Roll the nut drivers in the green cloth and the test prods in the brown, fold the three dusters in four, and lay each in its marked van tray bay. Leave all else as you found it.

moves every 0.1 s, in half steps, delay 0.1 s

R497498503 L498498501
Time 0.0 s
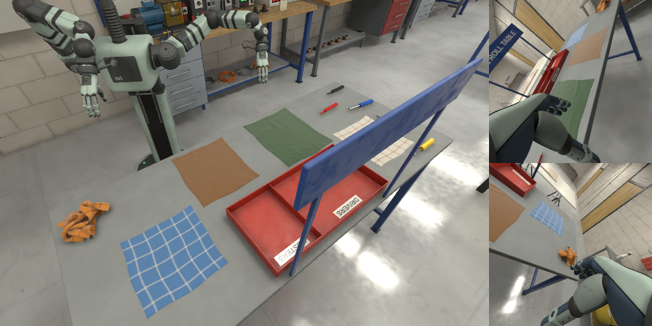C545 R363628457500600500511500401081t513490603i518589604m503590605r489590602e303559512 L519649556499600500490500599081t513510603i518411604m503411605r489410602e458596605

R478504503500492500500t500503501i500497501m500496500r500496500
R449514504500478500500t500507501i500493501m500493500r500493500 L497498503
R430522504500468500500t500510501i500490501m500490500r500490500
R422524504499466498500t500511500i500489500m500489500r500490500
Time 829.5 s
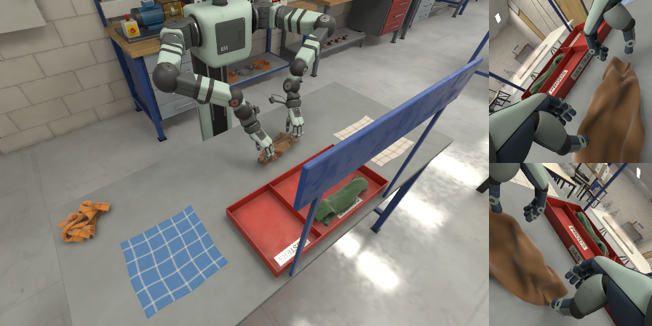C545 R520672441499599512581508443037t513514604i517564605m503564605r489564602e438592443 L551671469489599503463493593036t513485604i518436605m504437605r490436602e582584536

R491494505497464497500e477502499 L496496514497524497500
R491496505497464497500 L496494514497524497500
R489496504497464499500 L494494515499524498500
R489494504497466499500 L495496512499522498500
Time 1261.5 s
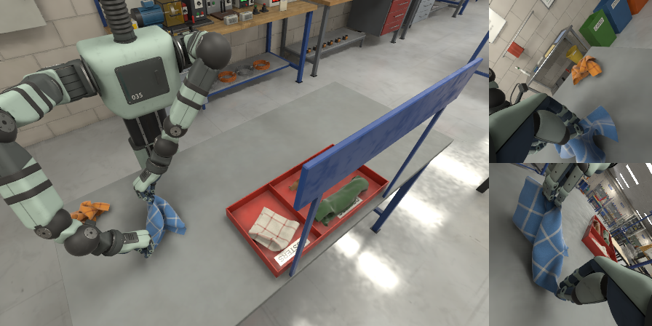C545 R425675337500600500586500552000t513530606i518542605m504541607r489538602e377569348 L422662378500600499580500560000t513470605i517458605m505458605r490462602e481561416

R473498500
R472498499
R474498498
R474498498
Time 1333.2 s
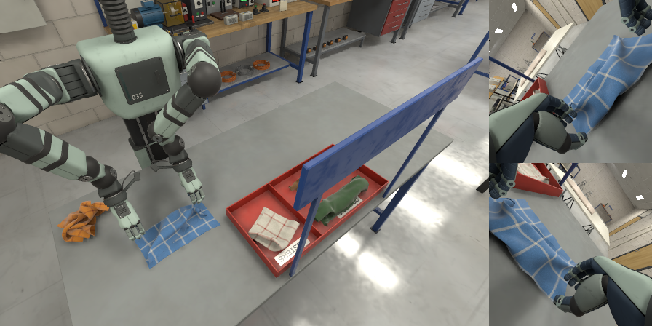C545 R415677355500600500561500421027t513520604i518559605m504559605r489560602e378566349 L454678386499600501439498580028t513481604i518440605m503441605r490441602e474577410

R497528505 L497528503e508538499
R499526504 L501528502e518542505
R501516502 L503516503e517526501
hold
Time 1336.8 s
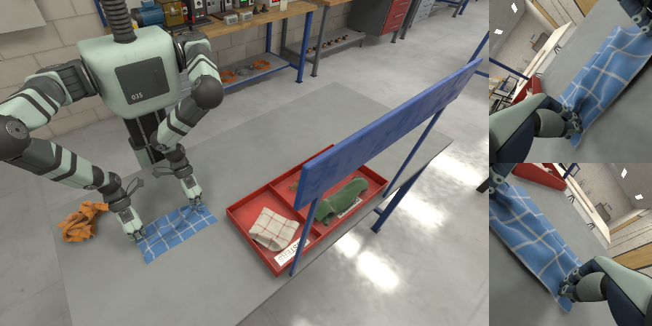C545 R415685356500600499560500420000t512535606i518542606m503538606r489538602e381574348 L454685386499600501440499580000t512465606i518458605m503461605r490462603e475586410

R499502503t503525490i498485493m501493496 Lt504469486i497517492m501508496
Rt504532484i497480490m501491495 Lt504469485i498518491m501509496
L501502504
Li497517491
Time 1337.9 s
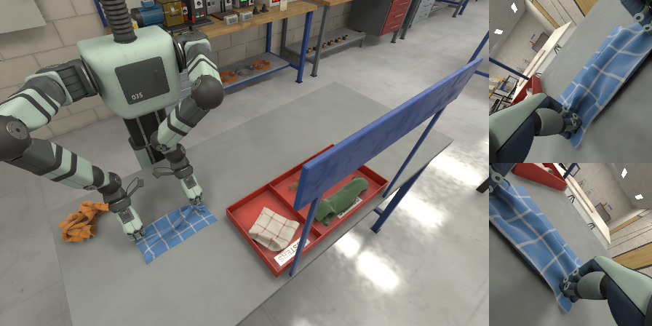C545 R415685356500600499560500420000t511540604i518540605m503537605r489538602e381574348 L454685386500600501440499580000t512459604i519460605m504462605r490462603e475586410

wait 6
R499492504 L499494503
R499482504 L499484504
R501476502m501492495 L501476504m501509495
R501474502 L501474504
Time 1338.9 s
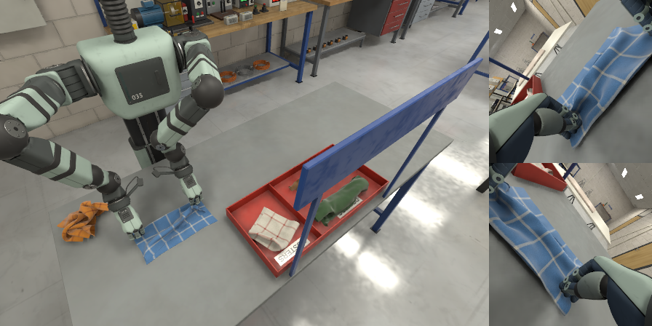C545 R414684356499600499560500420000t511540604i518540605m503538605r489538602e380573348 L454684386499600501440498580000t512459604i519460605m504461605r490462603e475585410

R501470502 L499472504
R501466504t501497500i500502500m500504500r500503500 L501468502
R501464502r501504500 L501466502t501505501i499498501m501496501r500496500
R501468502 L501466502t501506501
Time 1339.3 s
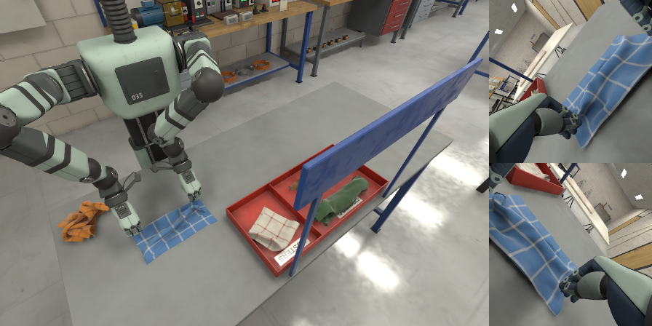C545 R415678356500600499560500420000t511540604i518541605m503538605r489539602e379567349 L454678386499600501440498580000t511457604i519460605m503462605r490462603e476580410

R501480502500500500500t502509496i498492497m500499499r500502500 L501478504m501496500
Lt500504500m500497500
Rt501503499i499496499m500501500 Lt500503500i500501500
Rt501501499 Lt500502500m499498501
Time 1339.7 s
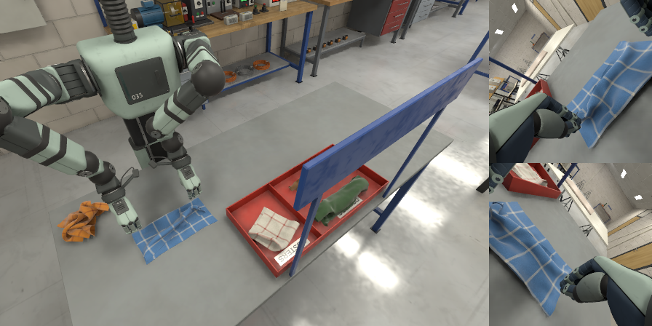C545 R415673356500600500560500420000t512539603i518544606m503540605r489542602e378562350 L454673386499600501440499580000t512461603i518457606m504460604r490458603e477576411

Rt501500499i500496499 L499500503t500501499i500502499
Rt500501499i500496499 Lt500500499
Li500503499
R499498503500494500500t500501500i500498500m499502501r500501500 L501498504498506501500t500501500i501501500m499497501r500499500
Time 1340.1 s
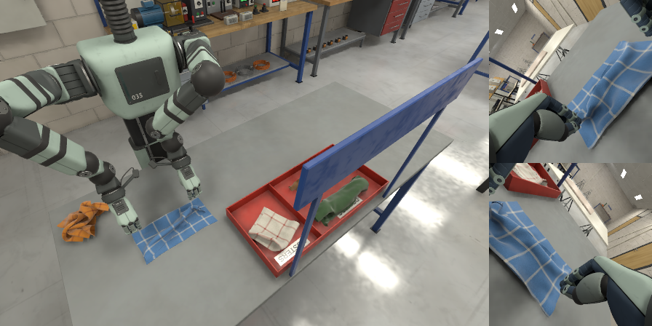C545 R415673356500600500560500420000t512538603i518544606m503541604r489542602e378562350 L454673386499600501440499580000t512461602i519457606m503461604r490458603e476577411

R499496503500482500500t500493501i501506501m499509502r500508501 L501496502498520501500t499510502i501494502m499491502r499493500
R499494503500472500500t500482501i501515501m499516502r500517501 L499492503498530501500t499520502i501484502m498481503r499486500
R499492504500466500500t500479500i501519501m499517501r500520500 L499492503497534499500t499524501i501481501m499479502r500482500
R499492504502466499500t500483500i500517499m501511499r500513499 L499494504499534498500i500485499m500488500r501488500e544490519
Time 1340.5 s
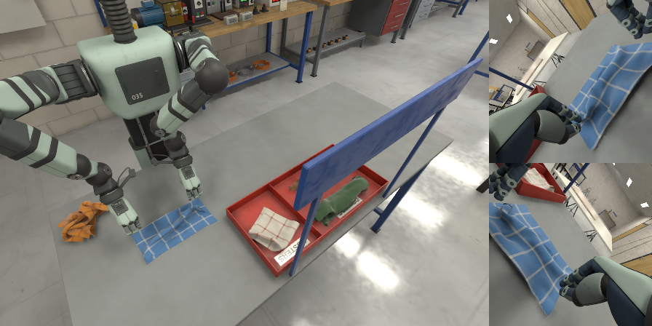C545 R414673356500600500569500428004t512532604i519547607m502548606r489549603e371562350 L454673386499600501450499587004t511468604i520451607m502452606r489452602e480575412

R499492504502466499500m501509499r500507499 L501494504500534500500i499491498m501492499r501491500
R499492504499466498500i499504499 L501492502499534503500t501503500i498496498m501496499
R499494504499466498500t501499500 L501492502498534501500
R499494503500466500500 L499492504500534500500
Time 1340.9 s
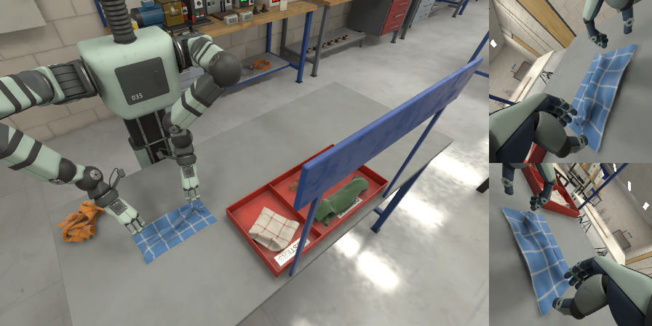C545 R414671356501600500587499451035t512515604i519564606m503563605r489563602e361562351 L454671386499600500477500597035t511485604i519437606m502437606r490437603e492572418

R497494503501468502500t501501500i499499499 L499494504500532500500m501500500
R499494503500468500500 L499494503498534501500t501499501i499501500
R499494503500466500500 L499492503498534501500
R499494504500468500500 L501494502498532501500
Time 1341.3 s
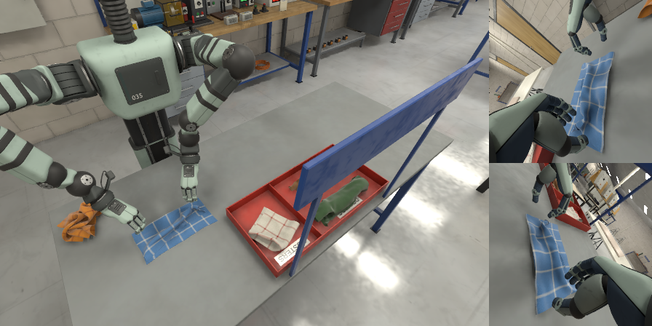C545 R414670356500600500596500472035t513516604i518563605m503563605r489564602e359560351 L453671386500600500499500600035t512485604i518437606m503437606r490437603e498570423

R499498503500470500500 L501498502500532500500
R499502503500470500500 L501500502499532498500
R499502503500470500500 L499502503498530501500e525508519
R499502504500472500500 L499502504498530501500
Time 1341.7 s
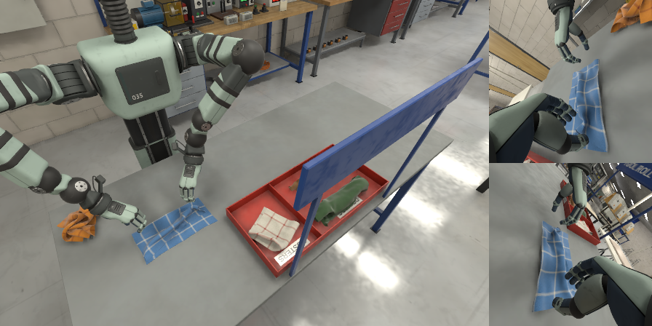C545 R414670356501600500600499498034t513516604i517562605m503563605r489564602e360559352 L453670386500600500526500596034t513484605i518438606m503437606r490437603e505570428

R501502504500472500500 L501502504500530500500
R501500504500470500500 L501502504500528500500
R499500504500470500500 L499502503500528500500
R499502503500470500500 L499502503500530500500
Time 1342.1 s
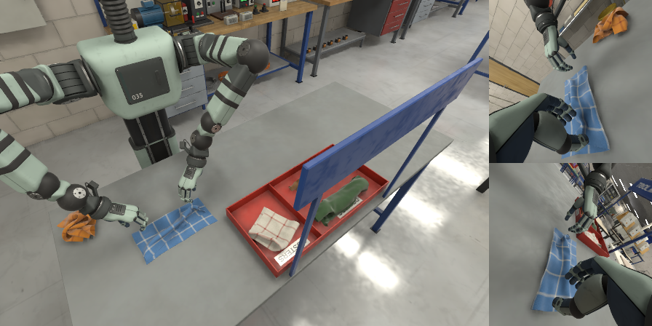C545 R414670357501600500598499518034t513516604i517562605m503563605r489564602e363559351 L453671386500600500544500590034t513484605i518438606m503437606r490437603e507570430

R499502503500472500500 L499502503500530500500
R499502504500472500500 L501502502500530500500
R499502504500470500500 L501504504500530500500
R501500504500470500500 L499504504500528500500
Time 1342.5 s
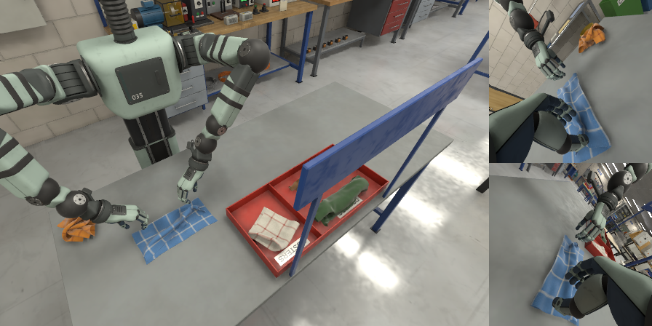C545 R413671357501600500592499539034t513516604i517562605m503563605r489564602e366559351 L453671386500600500564500577034t513484605i518438606m503437606r490437603e507570430

R501500504501472502500 L499502504500528500500e499506498
R499502503501476502500 L499500503500524500500
L499500503500514500500
hold
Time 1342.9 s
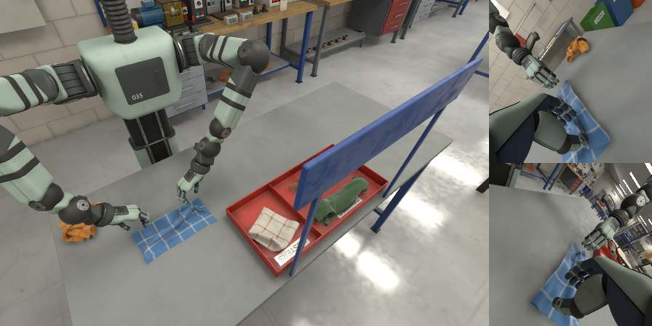C545 R413672357500600501582500558034t513516604i517562605m503563605r489564602e372559351 L453672386500600500578500563034t513484605i518438606m503437606r490437603e507570430

hold
hold
hold
R506512504 L499514503500496500500
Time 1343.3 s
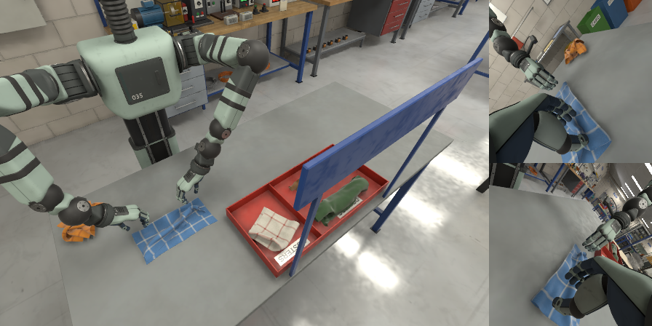C545 R413672357500600501581500558034t513516604i517562605m503563605r489564602e372560351 L453672386500600500579500561034t513484605i518438606m503437606r490437603e507570430

R508528506497502499500 L496528501500494500500
R508534504497504499500 L496532501499494498500
R508532504 L496532501499494498500
R504528505500502500500 L499528503
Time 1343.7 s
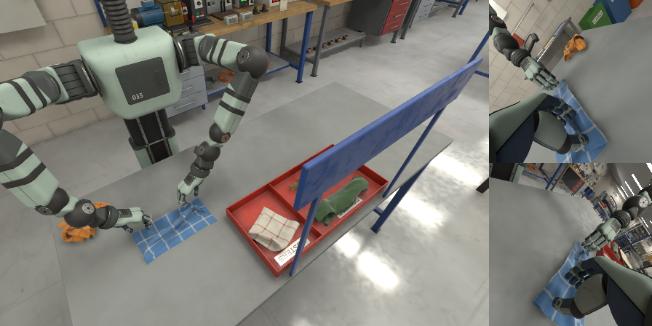C545 R415678357501600500582500557034t513516604i517562605m503563605r489564602e374566349 L452678386501600500577499564034t513484605i518438606m503437606r490437603e506576428

R501522504 L501524504
R501518502 L499520504498500501500
R501518502 L499518503
R499512503 L501512502
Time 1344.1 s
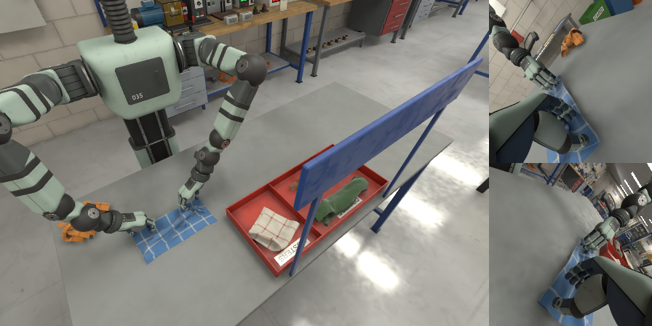C545 R415682357500600500582500557034t513516604i517562605m503563605r489564602e375569348 L452683386501600500576499565034t513484605i518438606m503437606r490437603e506579427

R499504503
hold
hold
hold
R501500502 L501502502
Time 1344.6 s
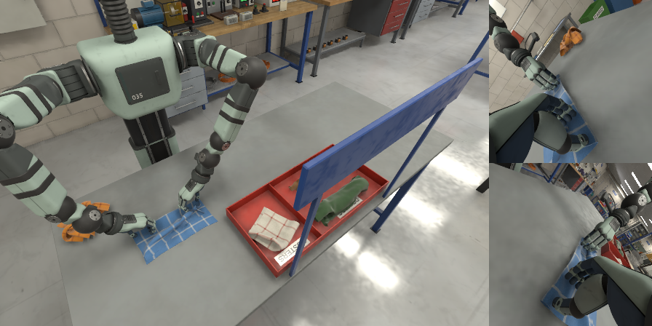C545 R415684357500600500582500557034t513516604i517562605m503563605r489564602e375571348 L452684386501600500576500565034t513484605i518438606m503437606r490436603e506580427

R501502502 L501504502
R501504502 L499506503
R499506503 L499506503
R499506504 L501506502
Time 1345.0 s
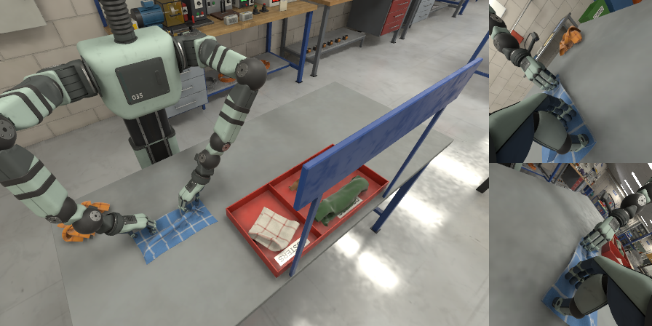C545 R415685357500600500583500556034t513516604i517562605m503563605r489564602e375571348 L452685386501600500576500565034t512484605i518438606m503437606r490436603e505581427

L501508504
R499506503
L501506502
R499504503t500501501i500501501
Rm500500501 Li500499499m500500499
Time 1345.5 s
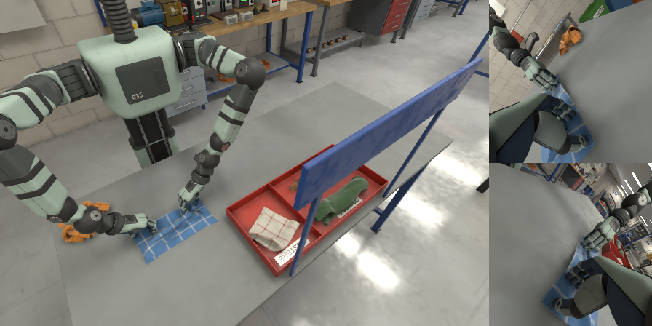C545 R415685358501600500583500557035t512515604i517562605m503563605r489564602e376572348 L452685386501600500576500565034t512485605i517438606m503437605r490437603e505581426

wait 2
Rt501502500i501501500
Rm501500500 Lm500500501
Lt501499500
L501504504502500499500i500500501
R499504503
Rt500502499i500501500 L501506502
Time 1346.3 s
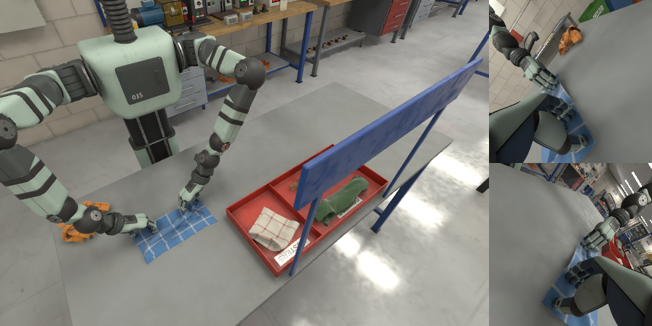C545 R415685357501600499583500556034t513515605i518563605m504562605r489564602e376572348 L452685386501600501576499565034t512484605i518437605m503437605r490436603e505581426

hold
Rm499501500
Ri499501500 Lt501499500
Rm499501500 Lm500499500
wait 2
Rt500503500i500497500m500497500r500497500 Lt500496500i500504500m500504500r500504500
Rt500504500i500495500m500495500r500495500 Lt500495500i500506500m500505500r500506500
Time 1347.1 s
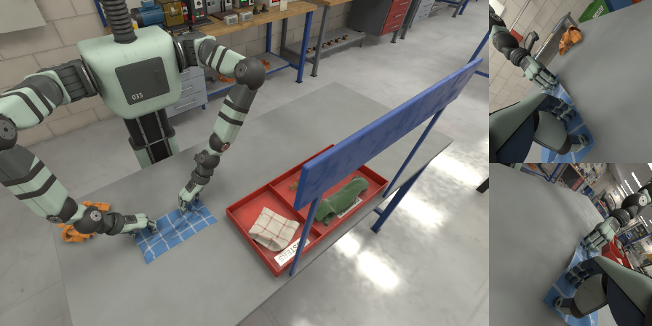C545 R415685358501600500582500557033t512517604i517563605m503563605r489564602e376572348 L452686386501600501576499565034t513484605i518437606m503437605r490437603e505581426

Li500506500m500505500
Rt500504500i500495500m500495500r500495500 Lt500495500i500506500m500505500r500506500
R496506501i500494500m500495500r500495500 L501506504501500497500t500495500i500507500m500505500r500506500
Rm500495500r500495500 Lt500495500i500508499m500505500r500506500
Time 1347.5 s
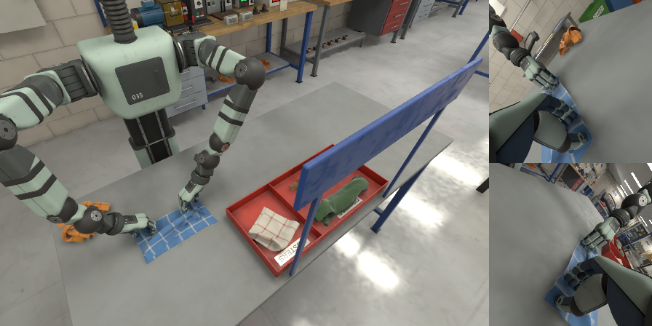C545 R416685358501600500582499557025t512521604i517559606m503557605r489557602e376572348 L452685386501600501576499565023t513479605i518442606m503444605r490445603e505581426

Rt500503500m500495500r500495500 Lt500495500i500504499m500505500r500506499
R496506501t500503500i500498499m500495500r500495500 Lt500495500m500505500r500506499
R496504501t500504500m500495500r500495500 Lt500495500m500506500r500506500
Rt500504500m500495500r500495500 Lt500494500m500506500
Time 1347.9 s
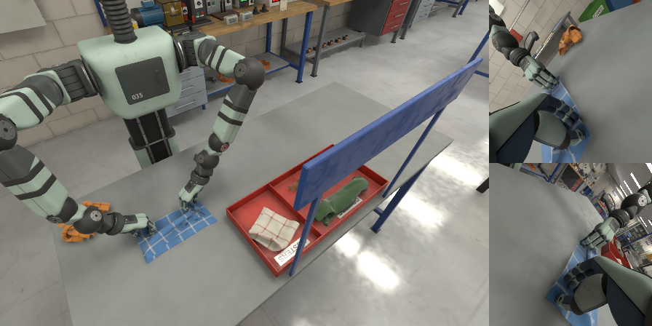C545 R416685358501600500582499557019t512523604i517558605m503552606r489551602e375572348 L452685386502600501576498565016t512475605i518445605m503448606r490452602e504581426

R496506501t500504500m500496500r500495500 L504508505t500494500m500501499r500505500
Rt500504500m500499499r500495500 Lt500493499m500501499r500506500
Rt500504500r500495500 Lt500493499
R496506499t500504500r500495500 L502506506t500493499r500506500
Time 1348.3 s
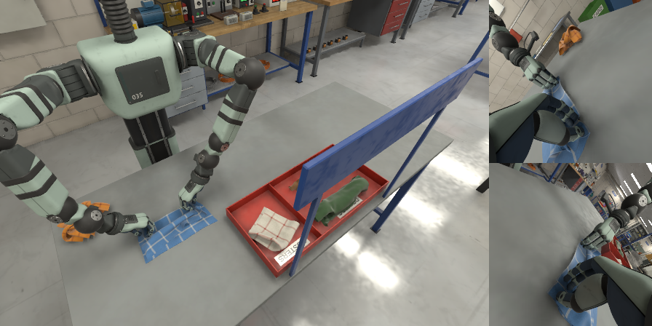C545 R416685358501600500582499557015t512526604i517557605m503552606r489545602e376572348 L452685386502600501576498565012t513471605i518446605m503447606r490457603e504581426

Rt500504500r500494500 L501506504
Rt500504500m501499500 Lt500494500
R496504501t500504500 Lt500494500
Rt500505500r501497499 Lt501489496i500506499m500505498r500494499
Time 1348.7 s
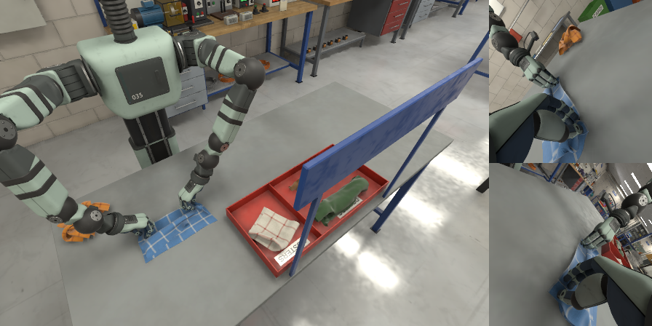C545 R416685358501600500582499557013t512530605i517557605m503553606r489541603e376572348 L452685386502600501576498565008t513467605i518446605m503447606r489460603e504581426

Rt500505500 Lt502478490i500513496m501509497r500495499
Rt500505500 Lt504472484i499517494m501512495
R496506501t500506500 Lt503475486
Rt500506499 L502506506
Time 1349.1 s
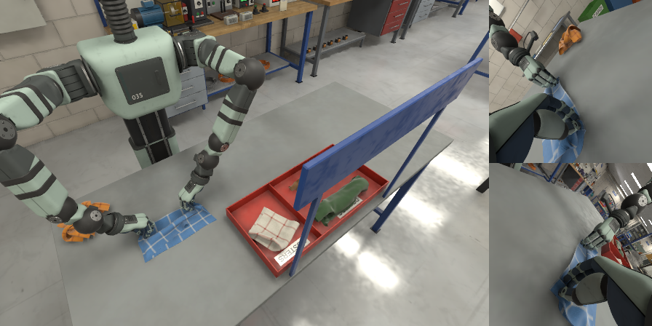C545 R415685357501600500582499557009t512534605i517557605m504554606r489539603e376572348 L452686386502600501576498565000t513461604i517448605m503449605r489455603e504581426

Rt500506499m500498499r500501500 L504508505
R496504501t501512495i500494499m500495498r500509500
R496504501t503521490i500489497m500492497
Rt504526485i500485495m500489496
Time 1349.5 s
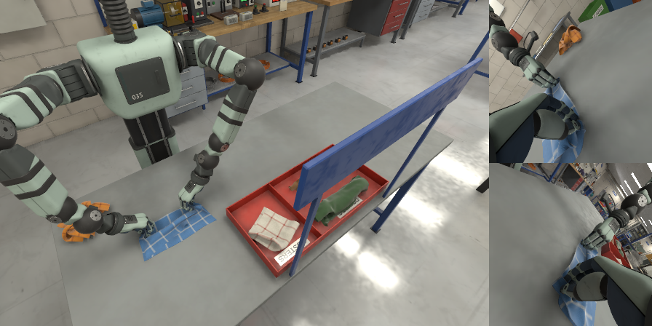C545 R415685358501600500582499557001t513540604i517555605m503554606r489544602e375572348 L452686386501600501576499565000t513461604i517448605m503449605r489454603e504581426

R499504503t504523487 L504506505
hold
R498506501
L504508505
R496504501
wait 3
L504506505
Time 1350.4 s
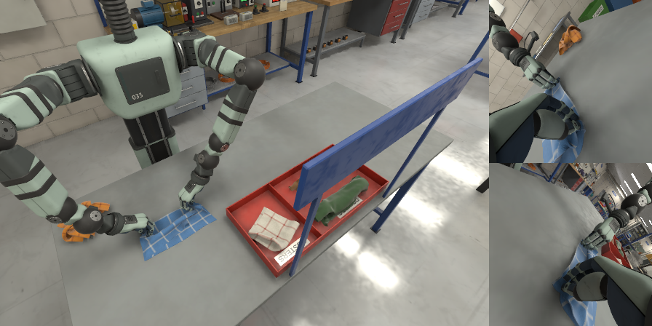C545 R415685358501600500582499557000t513542603i518554605m503553605r489548603e375572348 L452686386501600501576498565000t513461604i517448605m503449605r489455603e504581426

R498506501
hold
L504508505
R498504501
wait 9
R498492501499502503500 L505494503500502500500
R498478501499504503500 L506480500
R499468503 L505470496501502502500
